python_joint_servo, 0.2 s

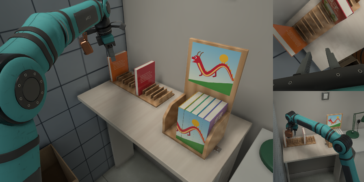R joints 19 18 73 -5 82 -119, 817 -280 999, 8 -13 -99, -98 -19 -6, 40. Base. Camera -32 -271 1350, 82 -11 -55, -18 -98 -6
arm.servo_j([0.330, 0.314, 1.279, -0.093, 1.425, -2.076])
arm.gripper.move(0.040)
base.move(0.000, 0.000, 0.000)

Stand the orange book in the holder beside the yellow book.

arm.servo_j([0.332, 0.495, 1.016, -0.052, 1.555, -2.368])
